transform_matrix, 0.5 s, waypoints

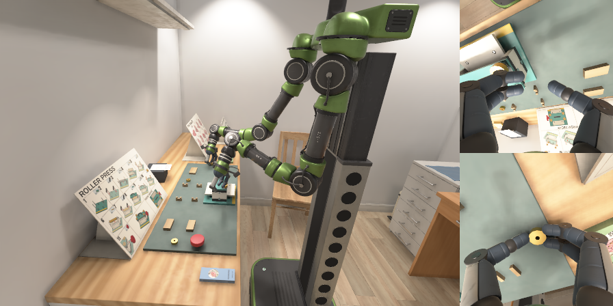R 541 -421 868, 1 -1 -100, -39 -92 0, 18, tips 0 -18 131, 12 17 132, -12 17 132. L 451 66 971, 15 -10 -98, 43 90 -2, 34, tips 0 26 129, 12 -25 130, -12 -26 130. Base. Camera 377 961 1510, 3 -93 -37, -100 -4 3
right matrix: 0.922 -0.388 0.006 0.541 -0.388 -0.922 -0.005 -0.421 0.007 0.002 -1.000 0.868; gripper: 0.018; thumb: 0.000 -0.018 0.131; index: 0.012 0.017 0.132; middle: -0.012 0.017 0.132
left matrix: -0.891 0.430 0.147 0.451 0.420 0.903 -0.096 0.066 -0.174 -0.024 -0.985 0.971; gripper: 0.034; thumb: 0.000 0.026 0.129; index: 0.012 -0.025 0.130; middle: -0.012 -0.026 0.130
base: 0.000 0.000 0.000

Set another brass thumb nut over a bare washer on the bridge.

right matrix: 0.920 -0.393 0.006 0.517 -0.393 -0.920 -0.006 -0.329 0.008 0.003 -1.000 0.914; gripper: 0.002; thumb: 0.000 -0.012 0.127; index: 0.012 0.013 0.129; middle: -0.012 0.013 0.129
left matrix: -0.743 -0.503 0.442 0.499 -0.597 0.796 -0.097 0.144 -0.303 -0.336 -0.892 0.946; index: 0.012 -0.024 0.130; middle: -0.012 -0.025 0.130
